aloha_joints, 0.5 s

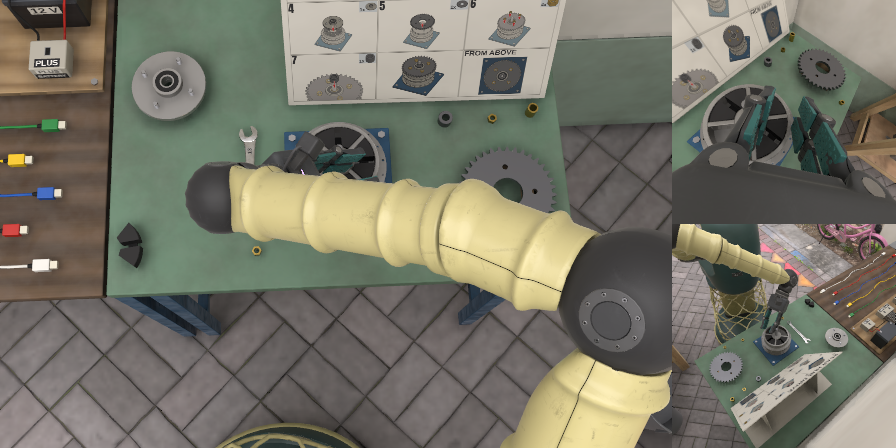R joints 132 3 61 114 92 94 145, 635 62 133, 54 -55 -64, -72 -69 -1, 34. Torso joints 508. Camera 310 -22 1115, 25 8 -97, 31 -95 0
[2.298, 0.053, 1.068, 1.991, 1.599, 1.641, 2.528, 0.30, 0.508]

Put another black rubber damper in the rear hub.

[2.302, 0.064, 1.064, 2.030, 1.600, 1.638, 2.556, 0.30, 0.508]
